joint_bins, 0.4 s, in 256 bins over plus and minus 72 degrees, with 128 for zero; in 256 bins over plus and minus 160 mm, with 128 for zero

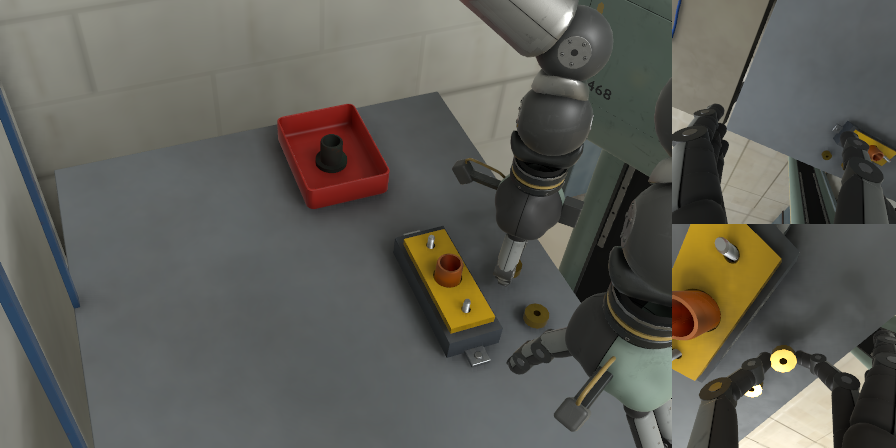R joints 125 12 -104 133 -62 20 12, 319 -13 30, 1 0 -100, -94 -35 -1, 22, tips 0 -21 144, 23 97 134, 0 18 146, -23 97 134. L joints 144 27 -129 98 -75 44 -119, 524 200 183, 0 0 -100, 0 -100 0, 126, tips 0 76 145, 23 -74 147, 0 -74 147, -23 -74 147. Torso joints 604. Base. Camera 915 284 785, -47 -48 -74, -73 68 2

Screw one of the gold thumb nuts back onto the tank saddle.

139 144 127 127 124 142 102 15 128 128 128 128 121 132 128 128 128 128 121 132 128 128 128 128 128 128 128 255 128 128 128 128 128 128 128 128 128 128 128 128 127 128 128 128
